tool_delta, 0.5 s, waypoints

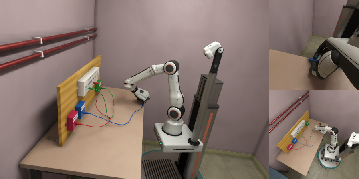R 168 751 1636, 10 86 50, 99 -3 -13, 0, tips 25 51 154, 26 79 156, 9 62 92, -14 58 81, -31 59 74. Base. Camera 757, 4 37 93, 99 -12 0

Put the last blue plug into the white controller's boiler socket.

R511454428516517482500t501507497i501494497m500501498r499502498l500500499 B500500500
